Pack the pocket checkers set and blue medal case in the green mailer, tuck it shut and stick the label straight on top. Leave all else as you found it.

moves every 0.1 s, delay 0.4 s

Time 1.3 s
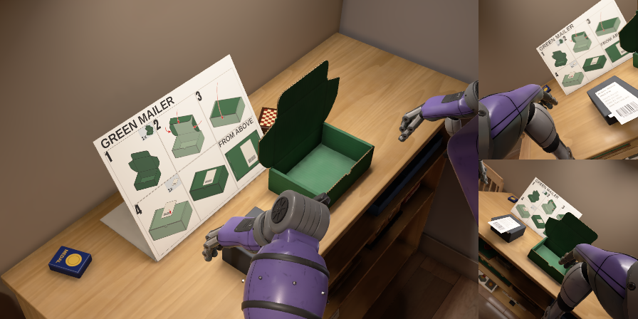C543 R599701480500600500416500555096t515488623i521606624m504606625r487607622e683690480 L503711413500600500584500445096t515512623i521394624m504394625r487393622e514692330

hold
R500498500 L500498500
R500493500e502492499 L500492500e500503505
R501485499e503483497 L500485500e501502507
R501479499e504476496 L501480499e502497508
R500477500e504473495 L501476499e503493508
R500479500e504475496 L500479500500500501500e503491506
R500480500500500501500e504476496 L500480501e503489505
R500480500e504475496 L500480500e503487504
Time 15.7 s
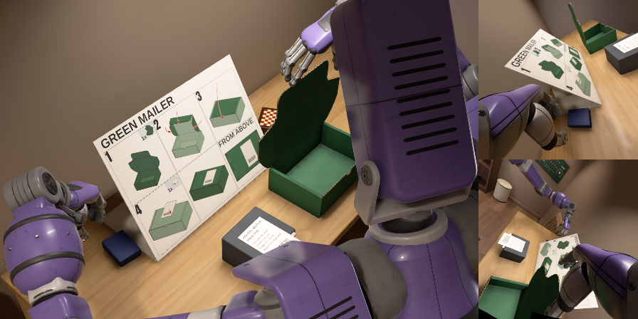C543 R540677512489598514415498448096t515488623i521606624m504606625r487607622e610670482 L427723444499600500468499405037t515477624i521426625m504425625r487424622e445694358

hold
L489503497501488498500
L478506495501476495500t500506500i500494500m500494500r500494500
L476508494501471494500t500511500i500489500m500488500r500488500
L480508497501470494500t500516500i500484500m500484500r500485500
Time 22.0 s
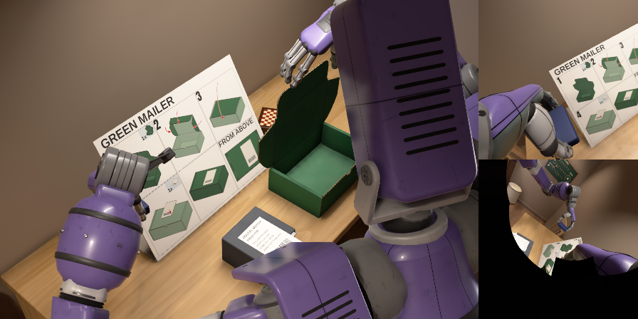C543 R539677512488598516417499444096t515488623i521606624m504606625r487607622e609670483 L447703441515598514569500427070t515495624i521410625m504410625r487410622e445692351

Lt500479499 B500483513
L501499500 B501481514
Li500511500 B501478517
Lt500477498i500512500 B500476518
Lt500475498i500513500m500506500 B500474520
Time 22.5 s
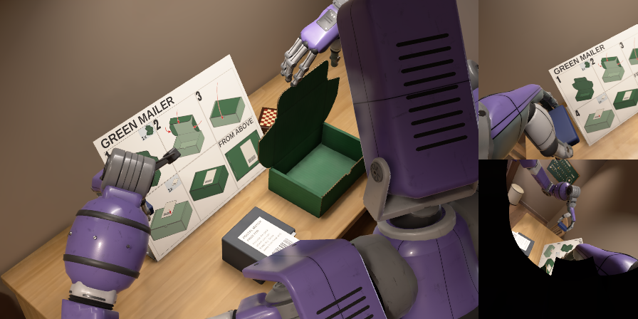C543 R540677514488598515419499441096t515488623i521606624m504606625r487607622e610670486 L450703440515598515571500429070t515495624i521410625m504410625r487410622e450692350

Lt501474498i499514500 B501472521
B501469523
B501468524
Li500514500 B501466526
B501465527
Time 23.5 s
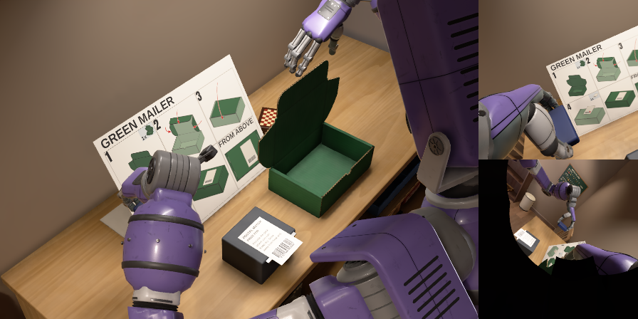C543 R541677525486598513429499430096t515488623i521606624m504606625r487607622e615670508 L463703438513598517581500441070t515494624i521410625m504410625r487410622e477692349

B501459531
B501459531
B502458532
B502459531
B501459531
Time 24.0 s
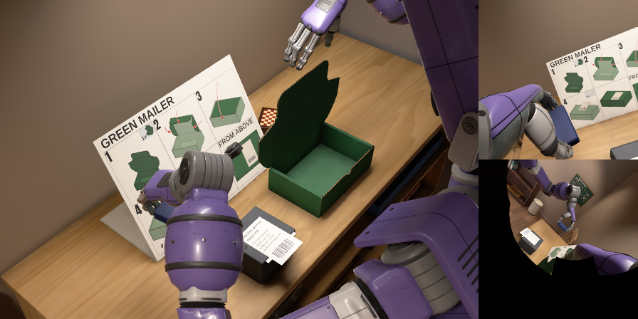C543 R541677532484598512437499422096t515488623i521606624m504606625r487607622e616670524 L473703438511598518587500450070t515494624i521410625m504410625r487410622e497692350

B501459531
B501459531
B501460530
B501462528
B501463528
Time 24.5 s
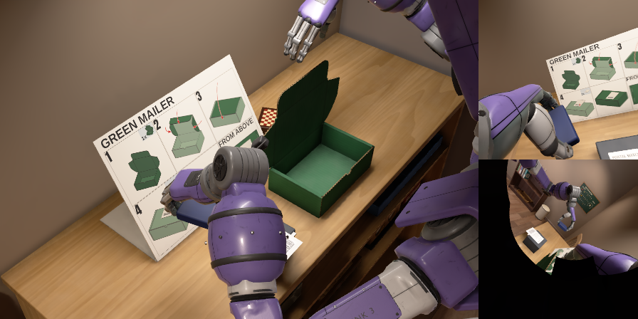C543 R540677540483598510446499416096t515488623i521606624m504606625r487607622e616670540 L483703439508598519592500460070t515494624i521410625m504410625r487410622e517692354

B501464528
B501466526
B501467525
B501469524
B501471523
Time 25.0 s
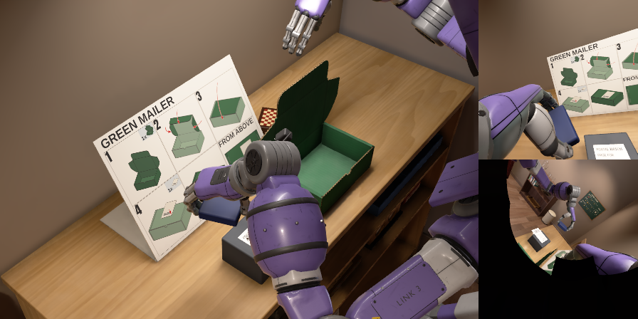C543 R538677547482598508456499410096t515488623i521606624m504606625r487607622e613670556 L493703440506598520596500471070t515494624i521410625m504410625r487410622e535692361

B501472521
B500475519
B500477517
B500480515
B500482513
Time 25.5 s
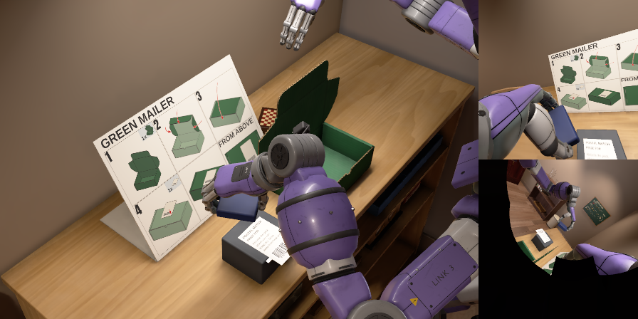C543 R536677553482598506464499407096t515488623i521606624m504606625r487607622e610670569 L501703443504598520598500480070t515494624i521410625m504410625r487410622e550692367

B500485512
B500487510
B500489508
B500492506
B501495504
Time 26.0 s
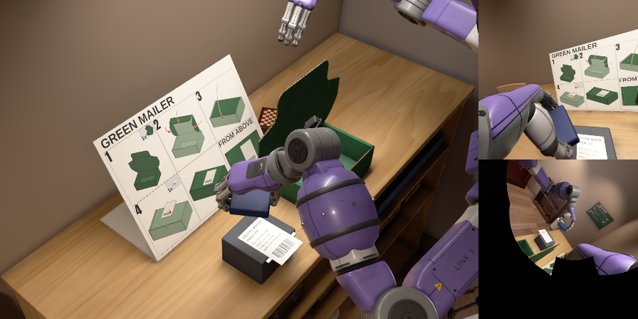C543 R534677558481598505470499405096t515488623i521606624m504606625r487607622e607670577 L506703445503598521599500486070t515494624i521410625m504410625r487410622e560692372

hold
hold
hold
hold
hold
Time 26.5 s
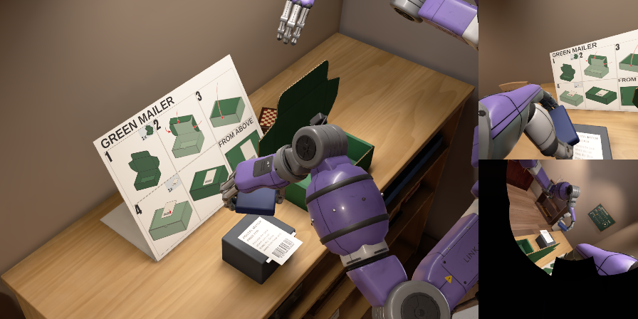C543 R533677559481598504473499404096t515488623i521606624m504606625r487607622e606670581 L508703446503598521599500488070t515494624i521410625m504410625r487410622e564692374

hold
R496521503500499500500
R493541507500498500500
R492551509500498500500
R492550509501498501500
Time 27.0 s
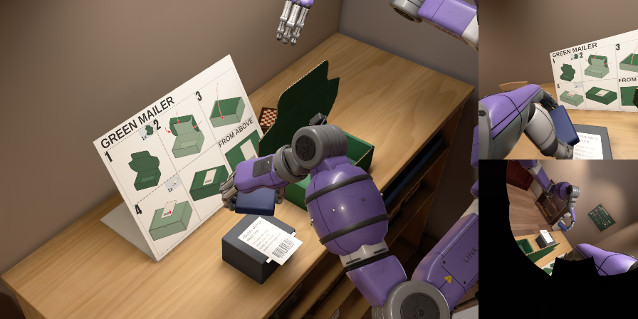C543 R533677559481598504473499404096t515488623i521606624m504606625r487607622e606670581 L508703446503598521599500488070t515494624i521410625m504410625r487410622e564692375

R492550508501498501500
R491550508501498500500
R491549508500498500500
R492549508500498501500e499515495
R492550507501498501500e498514494
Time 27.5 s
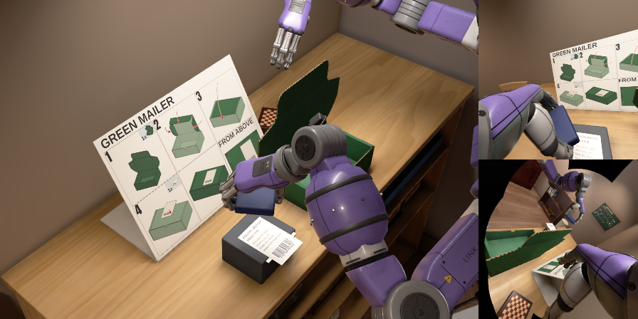C543 R529699563480598504476499403096t515488623i521606624m504606625r487607622e607679581 L508703446503598521599500488070t515494624i521410625m504410625r487410622e564692375

R493550507501498501500
R496550504
R498547502
R500530501 Lt500474497m501507500r500505500
R500511500
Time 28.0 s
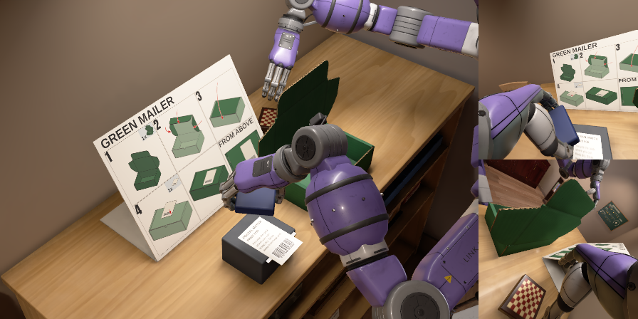C543 R525725567480598504480500402096t515488623i521606624m504606625r487607622e607688578 L508703446503598521599500488070t515494624i521410625m504410625r487410622e564692375

hold
hold
R503510501 Lt500475498
R505520502500501500500
R504524502 Lt500476498i500513500m500506500
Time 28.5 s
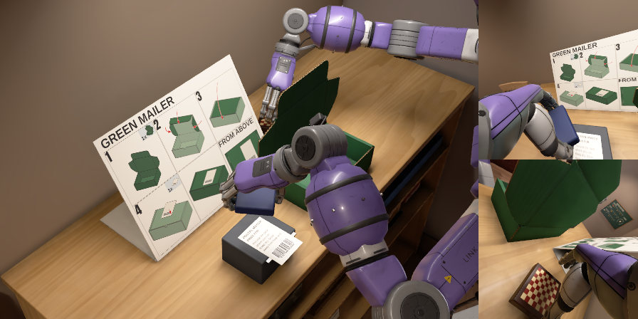C543 R524741568479598504480500402096t515488623i521606624m504606625r487607622e606695574 L508703446503598521599500488070t515494624i521410625m504410625r487410622e564692375

R502523501
R500519500
R500514500
R500508500
hold
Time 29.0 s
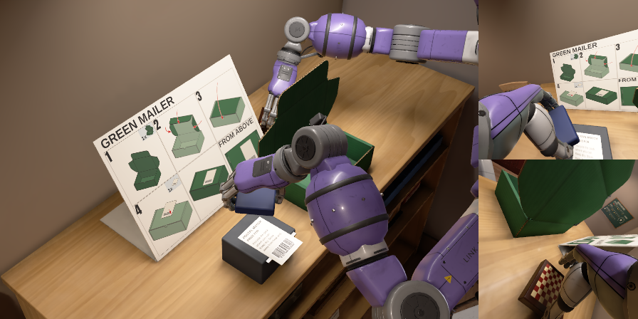C543 R525749568479598504479500402096t515488623i521606624m504606625r487607622e607698574 L508703446503598521599500488070t515495624i521410625m504410626r487410622e564692375

R500500500
Rt500502501i500498501m500497500r500497500
Rt500508501i500492501m500492500r500492500
Rt500511501i500489501m500488500r500488500
Rt500507500i500501500m500495500r500495500
Rt499500500i500504500r500495500
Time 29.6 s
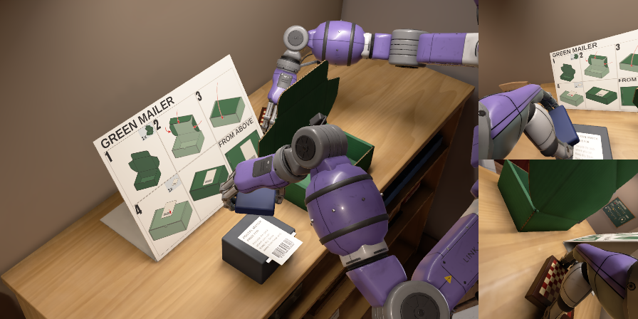C543 R526754568479598504480500402096t515488623i521606624m504606625r487607622e607700572 L508703446503598521599500488070t515495624i521410625m504410626r487410622e564692375

Rt500512502i500493501m500498500r500499500
Rt500524502i500483502m500493500r500497500
Rt501534500i500481501m500491500r500496501
Ri499485501m500491500r500495501
Ri499485501m500490500
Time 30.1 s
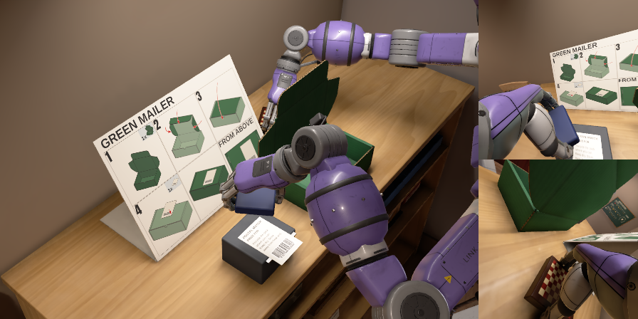C543 R526754568479598504480500402091t515494624i521602625m504598625r487597621e607700572 L508703446503598521599500488070t515495624i521410625m504410626r487410622e564692375

Ri500484501
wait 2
R500486500 L499500501500510500500
R500472500 L499500501500521500500
R499462500 L499499501500526500500
R500460499t499531500e501483510 L499499501500526500500
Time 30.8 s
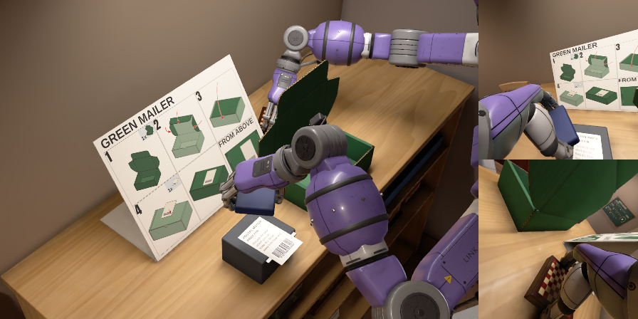C543 R525754568479598504480500402085t516498625i521597625m504597625r487597622e607700572 L508703446503598521599500488070t515495624i521410625m504410626r487410622e564692375

R500454500 L499499502501526500500
R500449500 L499500502501524501500
R500447500 L499500501500515501500
R500446500
R500446500
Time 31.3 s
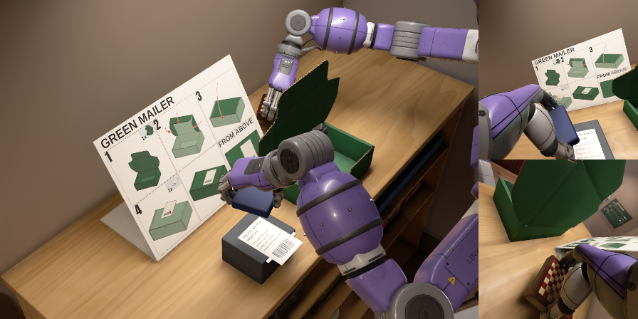C543 R525740568479598505479500402085t516498625i521597625m504597625r487597622e608695576 L508703446510598518590499456070t515495624i521410625m504410626r487410622e565691373

R500445500t498531499r501495500
R500445500
R501447499e491470499
R504449497e494471500
R509456496
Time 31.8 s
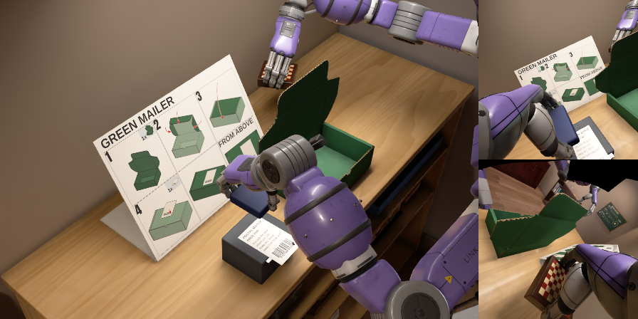C543 R525713568479598504479500402085t516498625i521597625m504597625r487597622e606684579 L508703447513598516577500437070t515495624i521410625m504410626r487410622e564692375

R517465492500503500500t499529500i500485502
R525473488500507500500
R535485483500510500500t500528500i499486501m500491500
R542492480499511500500
R546498478499512499500t500529500i500485501r500494501
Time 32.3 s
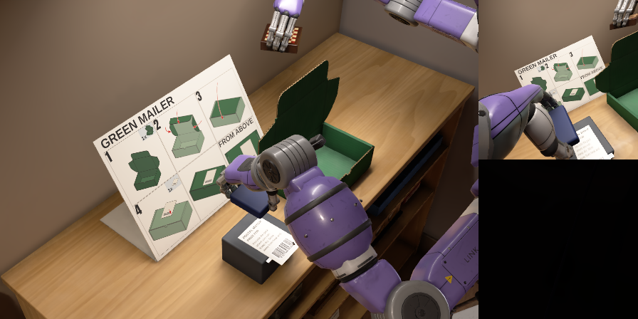C543 R527686567479598504480500402085t515498624i521597625m504597625r488598621e602670578 L508703447513598516577500437070t515495624i521410625m504410626r487410622e564691375

R548500477499512499500e545505518
R550501475499512499500e549501517
R548502476499511500500t500528500i500486502r501495501
R541509479499510500500
R534517483499509499500
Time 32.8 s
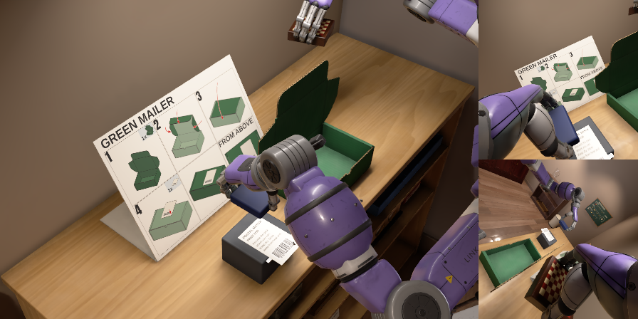C543 R546678559480598508463500407085t515498624i521597625m504597625r487597621e618674588 L508703447513598516577500437070t515495624i521410625m504410626r487410622e564691375

R523529489499506499500
R513539494
R506548498
R502548499
R501531500t500529500i499485501
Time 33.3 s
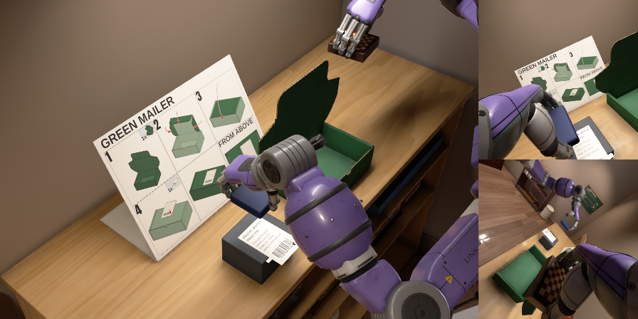C543 R569682548482598512445500416085t515498624i521597625m504597625r488598622e641674594 L508703447513598516577500437070t515495624i521410625m504410626r487410622e564692375

R500511500
hold
hold
hold
B496504496
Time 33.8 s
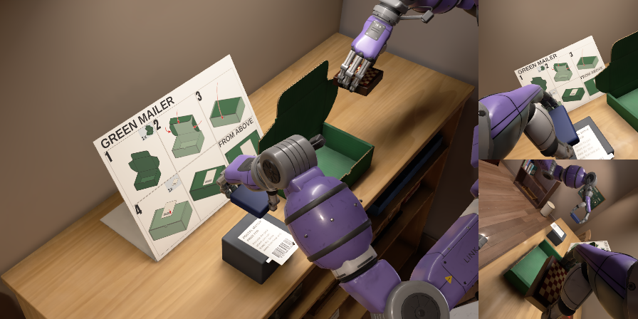C543 R572703546483598512443500418085t515498624i521597625m504597625r488598622e655676594 L508703447513598516577500437070t515495624i521410625m504410626r487410622e564692375

Rt500528500r500496500 B490510488
B483518479
B476524472
L501499498 B471530466
B468534462
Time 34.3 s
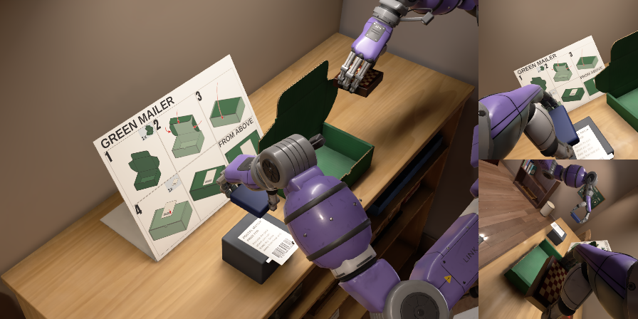C543 R573704546483598512443500418085t515498624i521597625m504597625r488597622e656676593 L508703447513598516577500436070t515495624i521410625m504410626r487410622e564692374

Rt500527501i500486502r500495501 B466536460
B465536459
B468534461
Rt501530500i500485501 B471531464
B475526470
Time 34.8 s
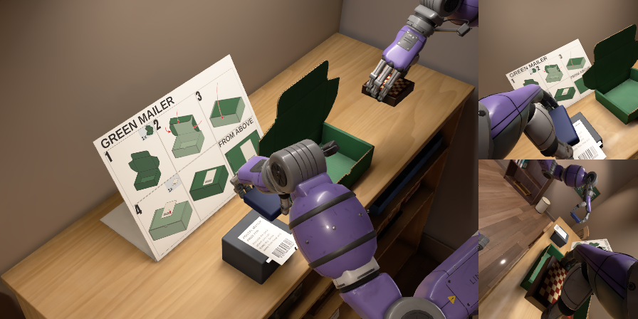C543 R591703535484598514434500425085t515498624i521597625m504597625r487598621e676676575 L515703445515598514569500428070t515495624i521410625m504410626r487410622e562692367

Rt501531499i500484501m501490500 B481520477
Rt500531500i500484502 B487513484
hold
Rt499530500m500490500 Lt501477498i499513500m500506499r501505500
hold
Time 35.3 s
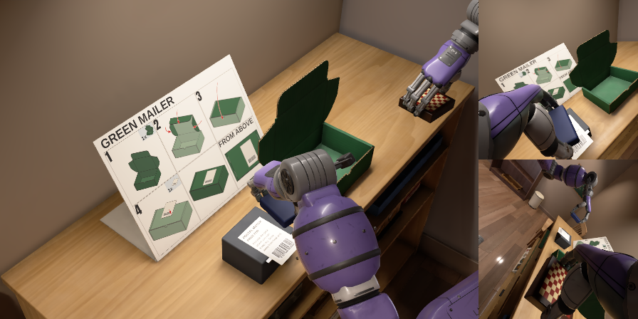C543 R609703521486598516425500434085t516498625i521597625m504597625r487597622e700676549 L522703441516598512559500419070t515495624i521410625m504410626r487410622e558692358

hold
hold
hold
hold
hold
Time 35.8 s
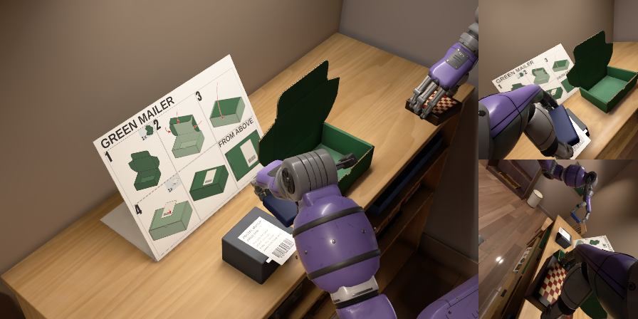C543 R612703520487598516423500436085t515498625i521597625m504597625r487597622e704676543 L523703442517598512558500418070t515495624i521410625m504410625r488410622e557692357

R479509502500498500500 L501510516
R459517504500496500500 L501521532
R448522505500495500500 L500527542
R448522505500495500500 L501526542
R449521504501495500500 L502524540
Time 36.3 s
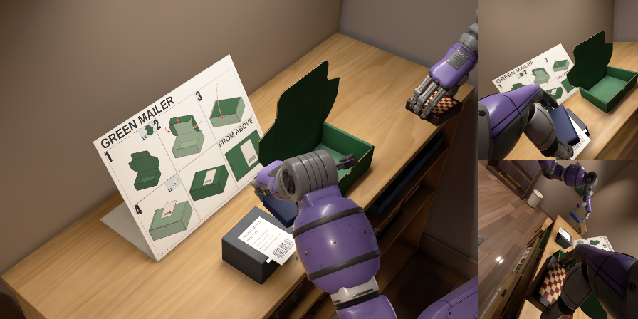C543 R611703520487598516423500436085t516498625i521597625m504597625r487597622e704676543 L523703442517598512558500418070t515495624i521410625m504410625r488410622e557692357

R449522504501494501500 L503525540
R448522505501494501500 L501525541500499500500t499478498i500512500
R449523505500495501500 L501523538
R451522504501495501500 L501514523
R454524503501495501500
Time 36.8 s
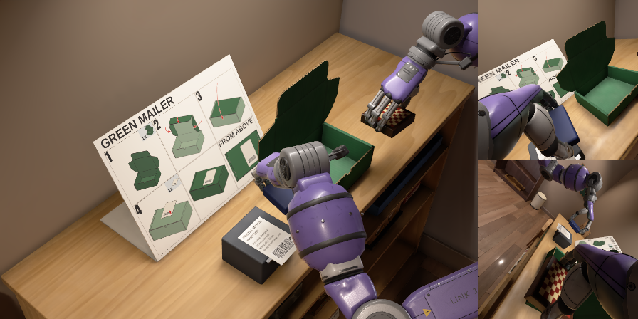C543 R585715522486598514430500429085t515498625i521597625m504597625r487597622e678690545 L524717463517598512557500418070t515495624i521410625m504410625r488410622e555700372

R466527502e471504488 L500500500
R479533502501499501500
R490538502
R498541501
R500539500500500500500
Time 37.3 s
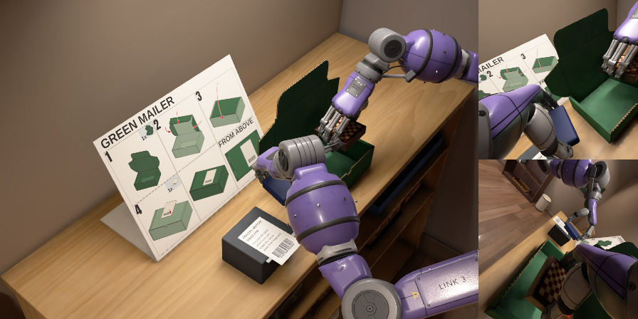C543 R560727524484598513437500422085t515498625i521597625m504597625r487597622e653696538 L524724475517598512558499419070t515495624i521410625m504410625r488410622e555704384

R500536500
R500526500
R501518500t499523501i499488502m500492501r501496500
R500508500t500508501i500496501m500497500r500499500
Rt500499500i500501500m500501500r500501500
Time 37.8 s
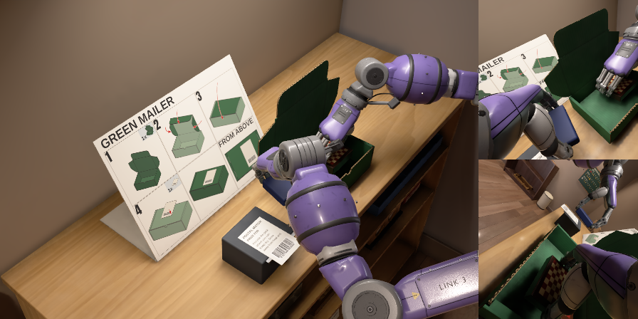C543 R556747524484598513437500422085t515498625i521597625m504597625r487597622e649702533 L524724475517598512558500419070t515495624i521410625m504410625r488410622e555704384

Rt500499500i500501500
Rt500499500i500502500m500502500r500502500
Rt500499500i500502500m500503500r500503500
Rt500498501i500503500m500504500r500504500
Rt500497500
Rt500499500i500501500
hold
